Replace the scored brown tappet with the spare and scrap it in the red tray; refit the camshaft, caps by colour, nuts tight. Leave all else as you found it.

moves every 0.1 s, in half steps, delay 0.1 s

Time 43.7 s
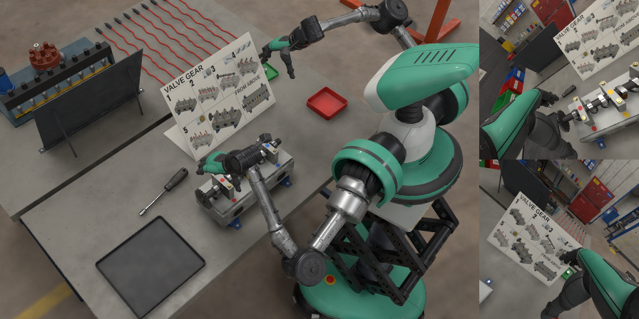C553 R523769549499600500425499567096t515488623i521606624m504606625r487607622l472604602e612742577 L479788452500600500575500434096t515512623i521394624m504394625r487393622l472396602e533797387

hold
Lm500502500
Li498500500m500519499r500511501l500502501
Li496500500m500544485r500542494l502524507
Li495500500m502554462r502563467l506554496
Lm502540457r503550448l507560468
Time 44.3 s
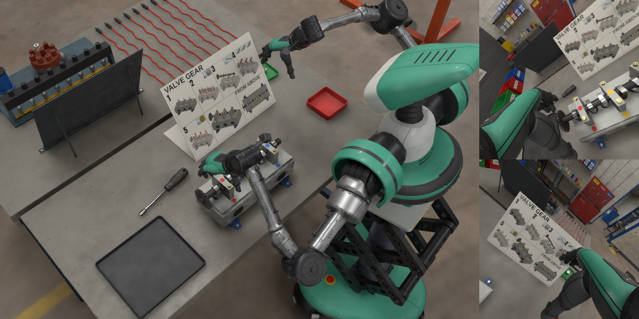C553 R523769549499600500425499567096t515488623i521606624m504606625r487607622l472604602e612742577 L479788452500600500575500434085t515512623i518395624m504429617r487424620l473412608e533797387

Li498500500m502517470l505537455
Ll501510466
Lm500501494l500500486
Lm500500495r500499495l500499494
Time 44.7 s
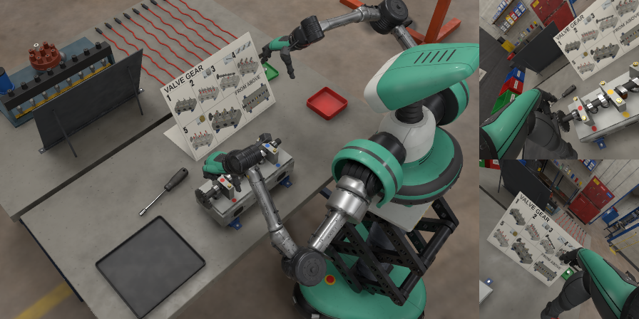C553 R523769549499600500425499567096t515488623i521606624m504606625r487607622l472604602e612742577 L479788452500600500575500434071t515512623i515395624m506457578r490461570l478462563e533797387

Rm500498500
Ri498500500m500481499r500489501l500498501 Lr500500498
Ri496500500m500456485r500458494l502476507 Lr500500499
Ri495500500m502445462r502437467l506446496
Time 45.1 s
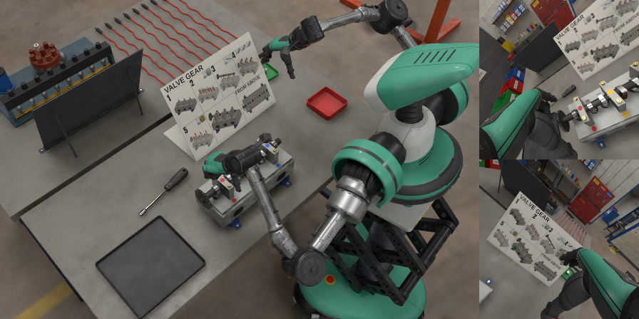C553 R523769549499600500425499567091t515488623i519605624m504583622r487589622l472597606e612742577 L479788452500600500575500434072t515512623i515394624m506457574r490460567l479461560e533797387

Rm502460457r503451448l507440468
Ri498500500m502484470l505463455
Rm501496488l501490466
Rm500499494l500500486
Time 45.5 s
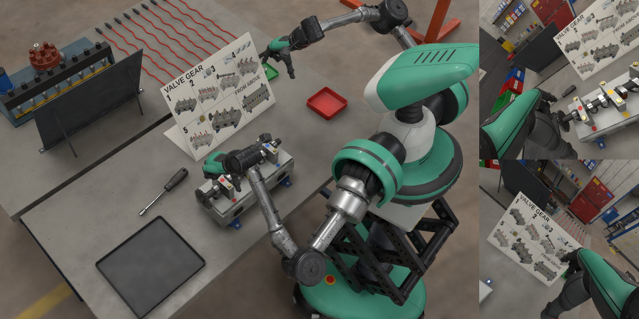C553 R523769549499600500425499567071t515488623i515605624m506544579r490540571l479538566e612742577 L479788452500600500575500434072t515512623i515394624m506457574r490460566l479461560e533797387

Rm500500495r500500495l500501494
B499502499
B498507498
B496513496
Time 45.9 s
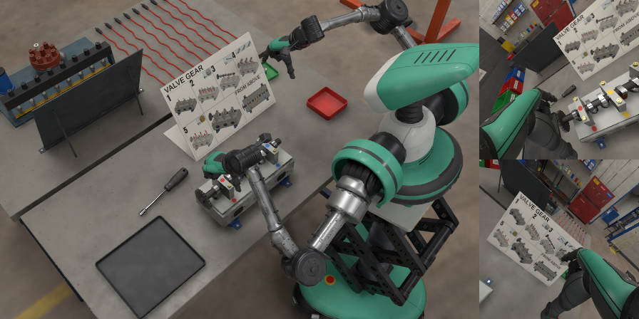C553 R523769549499600500426500567072t515488623i515606624m506544574r490540566l479539560e612742576 L479788452500600500575500434072t515512623i515394624m506457574r490460566l479461560e533797386

B494519495
B492526493
B491532491
B489536489
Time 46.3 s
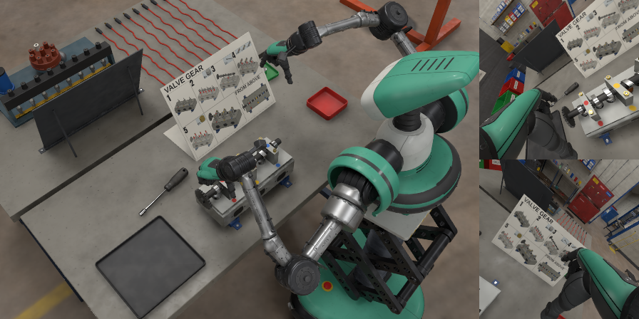C553 R520769542499600500427499568072t515488623i515606624m506544574r490540566l479539560e610742570 L474788445500600500574500433072t515512623i515394624m506457574r490460566l479461560e528797380

B488540488
B487543487
B487546487
B486547487
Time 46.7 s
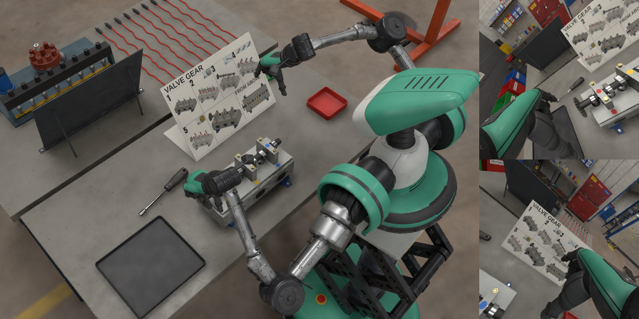C553 R514769527499600500430499571072t515488623i515606624m506544574r490540566l479539560e605742550 L464788432500600500571500430072t515512623i515394624m506457574r490460566l479461560e514797364

B486548486
L500500500 B486547486
B487546487
B487543488
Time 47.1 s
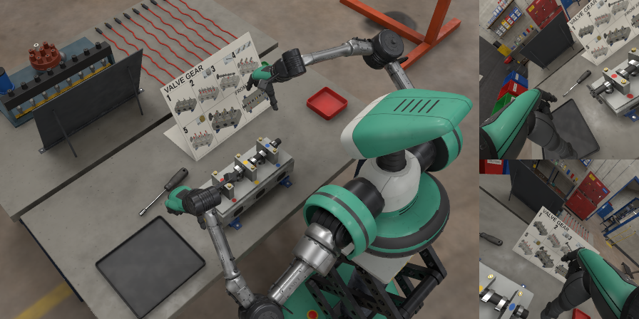C553 R507769512499600500432499574072t515488623i515606624m506544574r490540566l479539560e598742531 L453788420500600500568500427072t515512623i515394624m506457574r490460566l479461560e501797349

B488540488
B489535489
B491530491
B493525493
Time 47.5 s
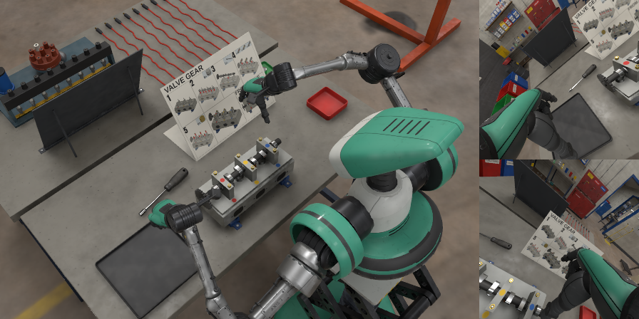C553 R501769501499600500435499576072t515488623i515606624m506544574r490540566l479539560e594742517 L445788410500600500566500425072t515512623i515394624m506457574r490460566l479461560e490797339

B495519495
B496512497
hold
hold
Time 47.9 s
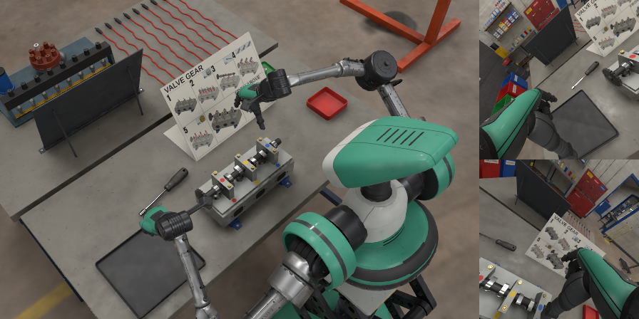C553 R499769497500600500436499577072t515488623i515606624m506544574r490540566l479539560e591742512 L441788407500600500565500424072t515512623i515394624m506457574r490460566l479461560e486797335

R505498504
hold
hold
hold
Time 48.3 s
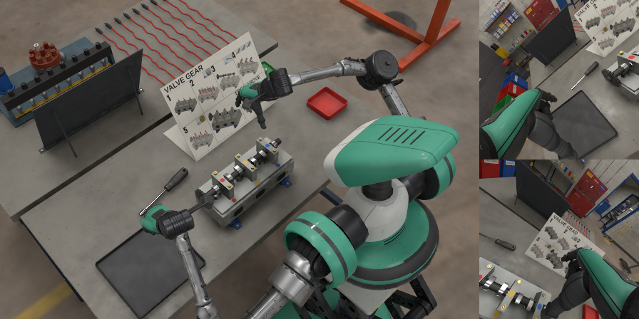C553 R499769497499600500436500577072t515488623i515606624m506544574r490540566l479539560e592742513 L442788407500600500565500424072t515512623i515394624m506457574r490460566l479461560e486797335

hold
hold
hold
Le497512507
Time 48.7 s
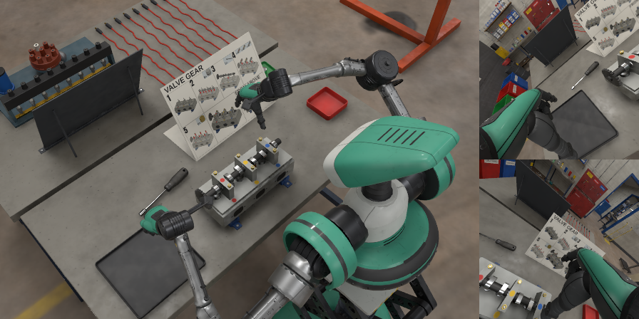C553 R499769497499600500436499577072t515488623i515606624m506544574r490540566l479539560e592742513 L442788407500600500565500424072t515512623i515394624m506457574r490460566l479461560e486797335

Le490522520
Le488526526
Le487528529
Le487528534
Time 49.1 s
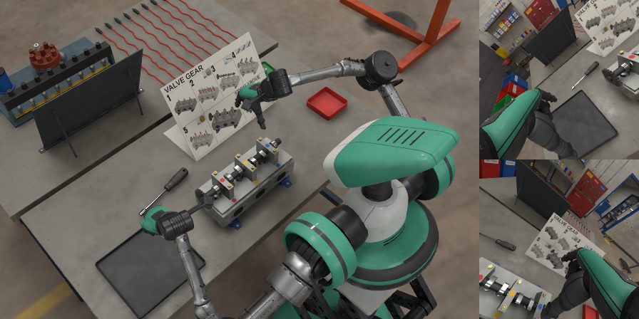C553 R499769497499600500436499577072t515488623i515606624m506544574r490540566l479539560e592742513 L442788407500600500565500424072t515512623i515394624m506457574r490460566l479461560e484802340

Le487528536
Le488528538
Le486528542
L500498500
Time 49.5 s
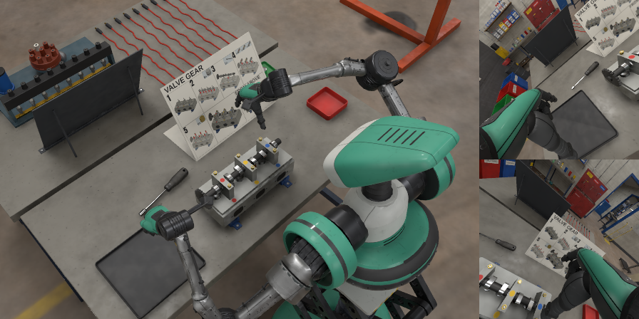C553 R499769497499600500436499577072t515488623i515606624m506544574r490540566l479539560e592742513 L442788407500600500565500424072t515512623i515394624m506457574r490460566l479461560e482809348

hold
hold
hold
hold
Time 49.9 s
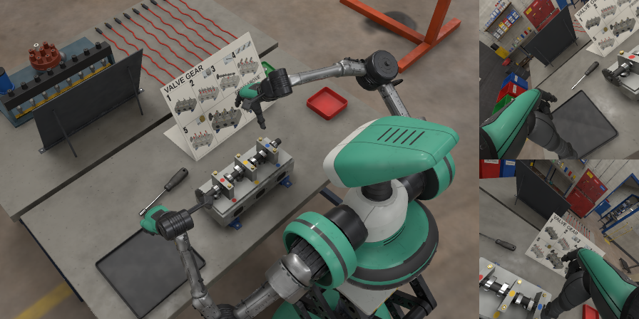C553 R499769497499600500436499577072t515488623i515606624m506544574r490540566l479539560e592742513 L442788407500600500565500424072t515512623i515394624m506457574r490460566l479461560e481809349

R513502511500502500500t500502500i500499500 L510502512500506500500t500498500i500501500
R530506524500504500500t500507502i500493502 L520506527500518500500t500493502i500507502e503490486
R546508536500506500500t500512501i500488501 L526508538500548500500t500488501i500512501e506470466
R560510544500506500500t500515501i500485501 L533510544500576500500t500487500i500515497e502460467
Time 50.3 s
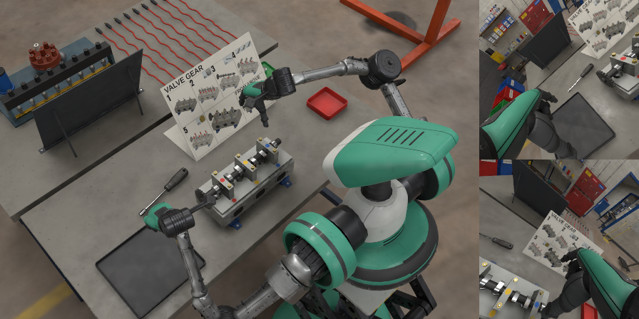C553 R505770502499600500438499578061t515495625i515598626m506544574r490540566l479539560e597743516 L445789412500600499551500414061t515505625i515402626m506457574r490460566l479461560e482806346

R572512553500506500500i500488500 L539512551500590500500t500489496i500512494e492462486
R579516562498506499500t500510500i500489500 L542514558503592499500t500491491i500511486e483462500
R584516568499506497500t500511500i500488500 L545514564503592499500t501488484i501511486e475452510
R581516564501506498500t500511500i500488500 L547514562501590498500t501490486i501510490e472440511
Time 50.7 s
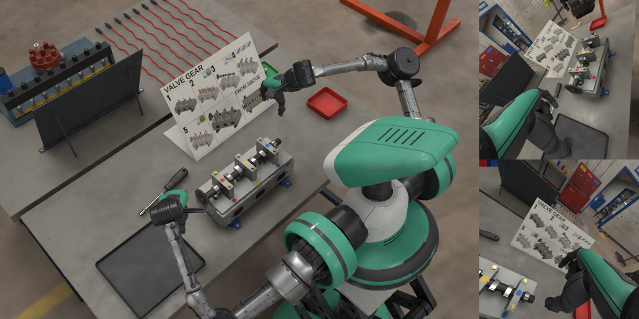C553 R522773514499600500441500581038t515510625i515581626m506544574r490540566l479539560e615747522 L454792424499600499486499401036t516489615i516421612m506457574r490460566l479461560e478796345

R565510550t500510500i500495500 L537510548503572499500t501489491i501510496e478430507
R547508535501502498500t500507500i500495500 L526508533503552497500t501489497i501509499e485446505
R537506527499504497500t500504499i500492499r500500499l500500499 L520508527503542497500t501490499i501510500e481490527
R534508528t500499500i500498500r500501500 L517506528503540499500t501491500i501505500e475532557
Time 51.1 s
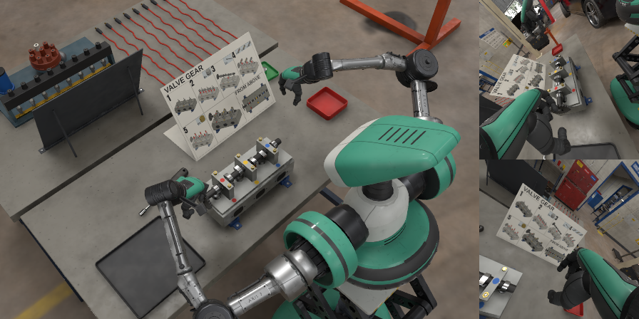C553 R532775522499600501443499582024t515519625i516574626m506544574r490540566l479539560e625750524 L461794432500600499448499414018t517477607i517431608m506457574r490460566l479461560e475786346

R545510538500504500500t500503499i500497499 L526508540500552500500t500494500i500504500e469544582
R568512553500504500500t500501500i500502500 L540512553500572500500t500497500i500502500e467528601
R583514563500506500500l501500501 L550514561500586500500t499503499i501505498r500500499l500500499e469506606
R586516566500506500500 L550512561500592500500t500503500i500501500r500499500e474486603
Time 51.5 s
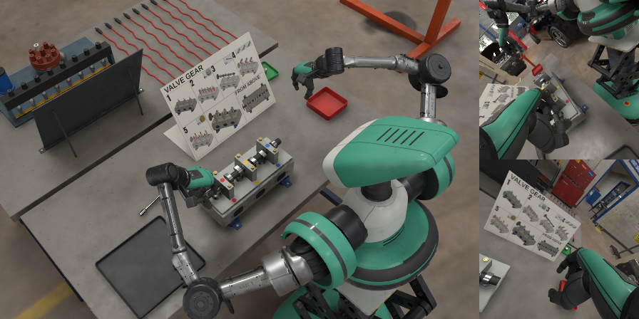C553 R547778533499600500446500584022t515521624i516572625m506544574r490541566l479539559e641757523 L469797443500600500412500453009t517471607i518437608m506457574r490460566l478461560e467792368

R581514562500506500500r500499500 L544510555500590500500t500500499i500501500e481472596
R576514558501506498500 L536510546500584500500t501494498i501505498m500500499r500500499l501500499e486450576
R571512554501504498500 L533508538500580500500t500497500i500499500m500500501r500501500l501500501e490424560
R570514554500504500500 L529506532501576498500t500500501l500500501e496404550
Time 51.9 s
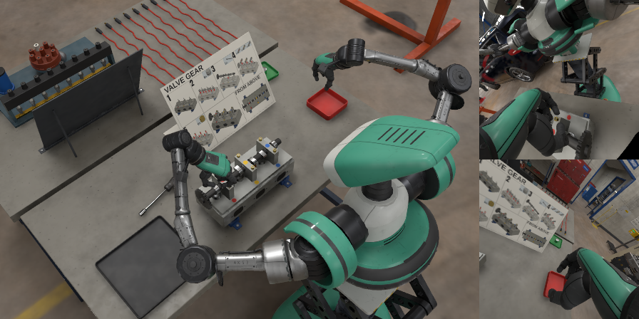C553 R564781546500600500450500586022t515521624i516572625m506544574r490540566l479539560e656764519 L477799453500600499401500516005t518468605i519440607m506457573r490460565l479461559e464781386

R570512554500506500500 L526504529501576498500t500501501i499497501r500500501e506394553
R568512551500506500500 L522502526502578501500e517384551
R565512550500506500500e522518487 L519502522502582501500e530382556
R556510544501506498500e529516479 L510502512500560500500e531416542
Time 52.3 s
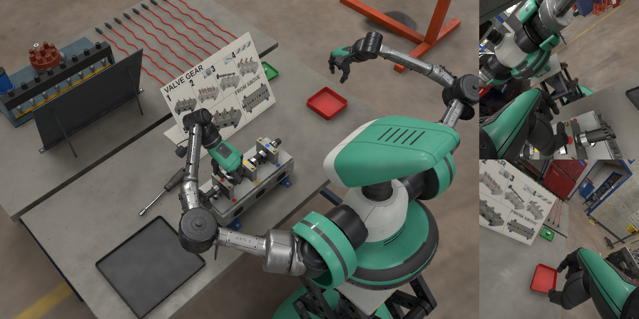C553 R578784557500600500453500588022t515521624i516572625m506544574r490540566l479539560e665769514 L483800459500600500427500569007t518469606i518437608m506457575r490460566l478461560e468758398

R550508538501506498500 L502504505500526500500e517458517
R539506527500506500500
R528504521500506500500
R516500515
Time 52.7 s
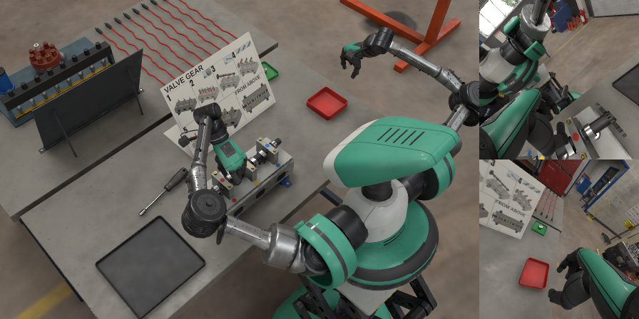C553 R587786564500600500457500590022t515521624i516572625m506544574r490540566l479539560e669772510 L483801460500600500436500576007t518469606i518437608m506457575r490460566l478461560e470752400

R507502505
hold
hold
hold
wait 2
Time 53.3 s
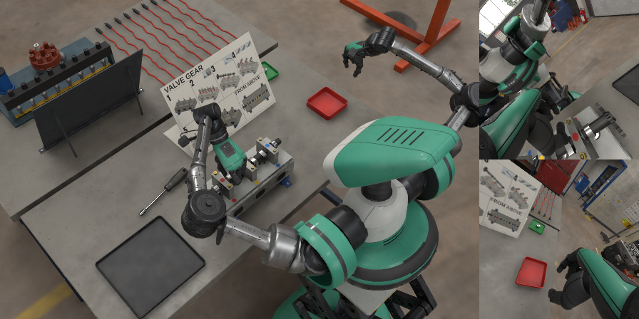C553 R588786564500600500457500591022t515521624i516572625m506544574r490540566l479539560e670772510 L483801460500600500435500576007t518469606i518437608m506457575r490460566l478461560e470752400

hold
R501498498
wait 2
L501512498500472500500
L503524499500442500500e491506467
R498498499 L503530499500426500500
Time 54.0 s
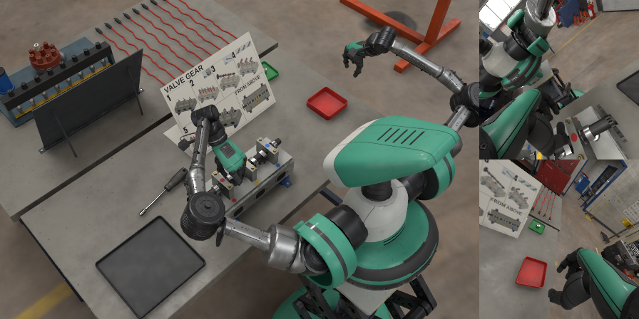C553 R588786564500600500457500590022t515521624i516572625m506544574r490540566l479539560e670772510 L483803460500600500421500561007t518469606i518437608m506457575r490460566l478461560e469753397

L503526499500426500500
L501520498500452500500
L500510500
L502504501
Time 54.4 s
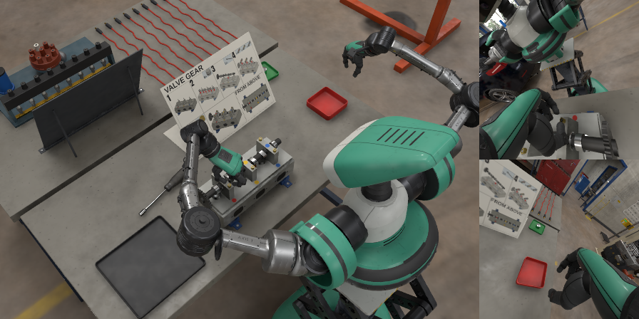C553 R588786564500600500457500591022t515521624i516572625m506544574r490540566l479539560e670771510 L483808460499600499405500530007t518469606i518437608m506457575r490460566l478461560e467756390

hold
hold
hold
hold
hold
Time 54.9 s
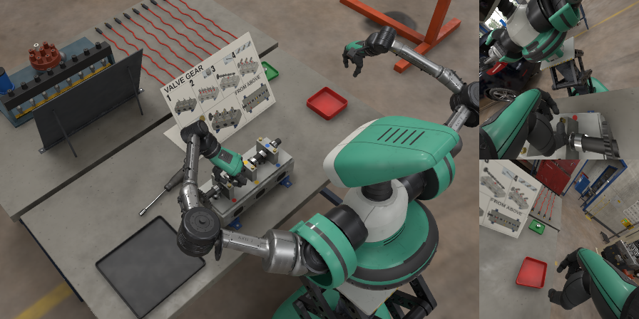C553 R588786564500600500457500590022t515521624i516572625m506544574r490540566l479539560e670771510 L483808460500600500405500531007t518469606i518437608m506457575r490460566l478461560e467756389

L500510500
L502520501501500498500
L502520501
L500514500
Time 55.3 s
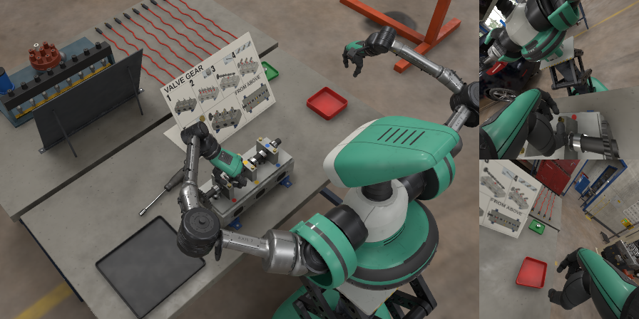C553 R588786564500600500457500590022t515521624i516572625m506544574r490540566l479539560e670771510 L484811460500600500405500531007t518469606i518437608m506457575r490460566l478461560e467757390

L501508498
hold
Lt500500501
hold
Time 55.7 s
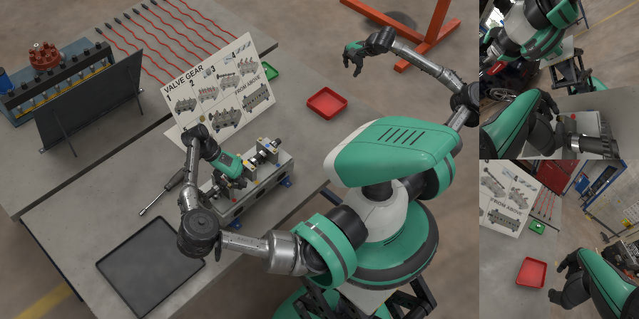C553 R588786564500600500457500590022t515521624i516572625m506544574r490540566l479539560e670771510 L484811460500600500405500531007t517469605i518437608m506457575r490460566l478461560e466758389

L500504500
R500500500 L500500500t500501502e502494501
L500494500t500498501e502494501
L500494500500494500500t500496501e501494496
L500498500500490500500t500495500
L500498500500492500500t500498500
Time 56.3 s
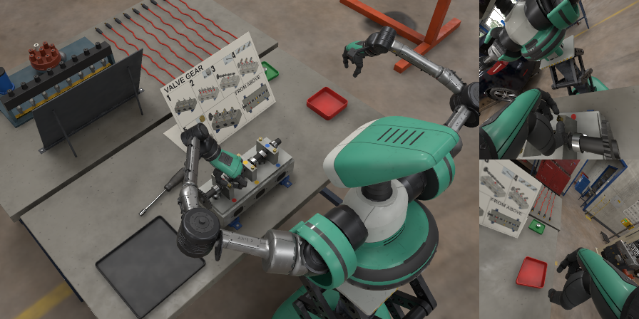C553 R588786564500600500457500590022t515521624i516572625m506544574r490540566l479539560e670772510 L484811460500600500404500528005t517467607i518437608m506457575r490460566l478461560e467756389

Lt500500498i500503499m500500499r500500499l500500499
Lt501497497i501505498m500500497r500500497l501500497
Lt501494496i501507497
Lm500500497r500500497l501499497
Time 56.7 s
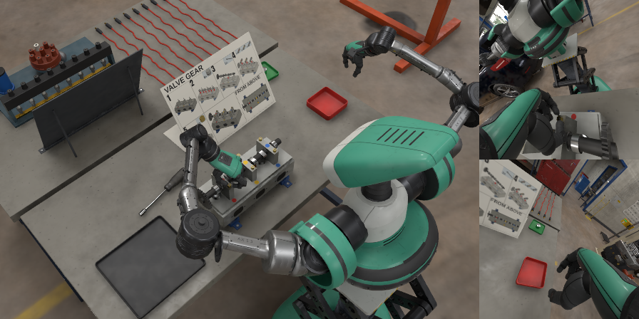C553 R588786564500600500457500590022t515521624i516572625m506544574r490540566l479539560e670772510 L483811460500600500403500526002t518466605i518440606m506457572r490460564l479461558e467756388

L501498498500486500500t501494498i501504499m500500497r500500497l501500497
L501498498500446500500t501494498i501504499m500500497r500500497l500500498
L501500498500408500500m500500497r500500497l500500498e499510416
L499500497500390500500t500493497i500505498m500500497r500500497l500500498
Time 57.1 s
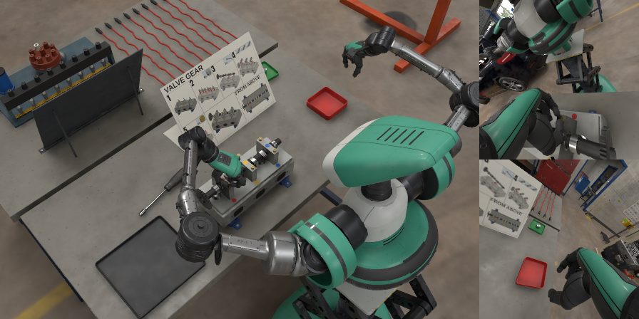C553 R588786565500600500457500590022t515521624i516572625m506544574r490540566l479539560e670771510 L483811460500600500400500500000t518464605i519443606m506457569r491460561l479461555e466758379

L499500497500386500500m500500497l500499498e514512394
L499500497500386500500i501505498m500500497r500499498l500499498
L501500498500390500500t502493497
L501500498500398500500m500499498r499499499l500499499
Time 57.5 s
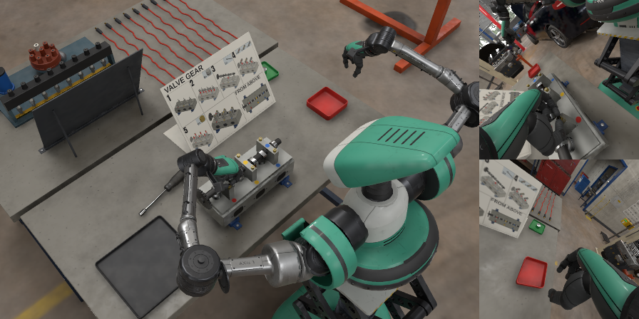C553 R588786564500600500457500590022t515521624i516572625m506544574r490540566l479539560e670771510 L482811460500600499426499433000t517464605i519443606m506457565r491460558l479460553e468760364

L501500498502404501500
L503500497502406501500m500499499r499499499l500499499
L503500497500406500500
L503500497498404499500e498500506
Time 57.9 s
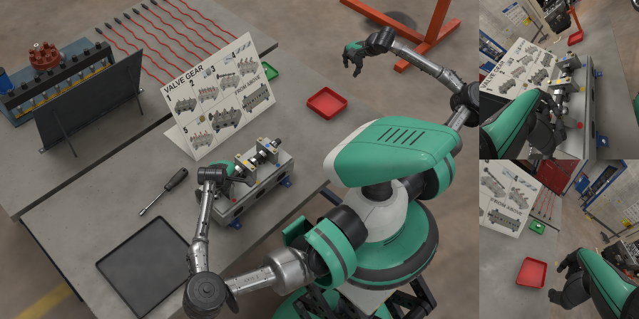C553 R588786564500600500457500590022t515521624i516572625m506544574r490540566l479539560e670771510 L482810459500600500497500400000t517464606i519442607m506456563r490459557l478458551e472765351

L503500499499402502500m500499499r500498499
L504502500499398502500
L504502500499392502500
L503502499499388502500
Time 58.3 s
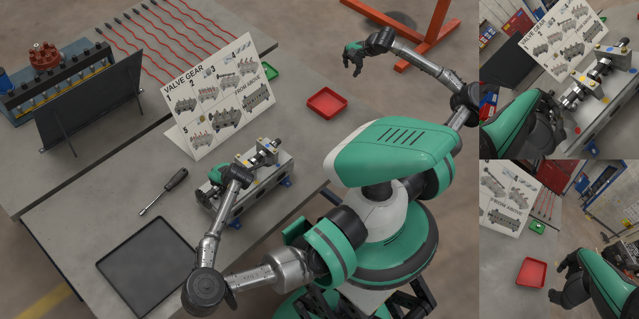C553 R588786564500600500457500590022t515521624i516572625m506544574r490540566l479539560e670771510 L482810459501600500557499418000t517463606i519442607m506455563r490457556l478458551e471762356

L504502500497388501500
L504502500497388501500e505436624
L503502499497386501500
L503502499497386503500e523454609
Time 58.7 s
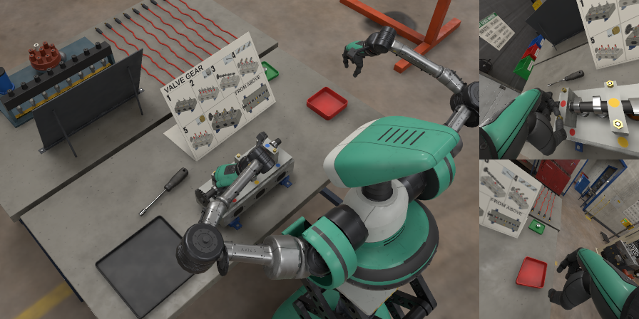C553 R588786564500600500457500590022t515521624i516572625m506544574r490540566l479539560e670771510 L483810459501600501600499497000t518463605i519442607m506455562r490457556l478458551e470747385

L504502501497388501500e534452596
L502500501497392501500t500496498i500504498e537458578
L502500501497408501500t500499500i500501500e532468557
L502502501498424499500t500501500i500499500e526478540
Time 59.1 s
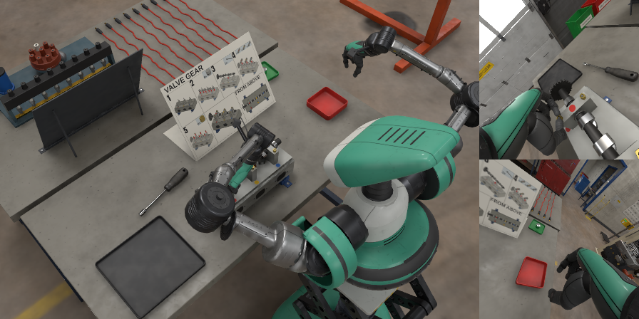C553 R588786564500600500457500591022t515521624i516572625m506544574r490540566l479539560e670771510 L484811459500600500572500569000t518463605i519442607m506455562r490457556l478458551e477738401

L502502501500434500500t500502500i500498500e535464532
L501500498500458500500t500502500i500498500e535464522
L498496499500488500500t500503501i500497500
L498500499500538500500
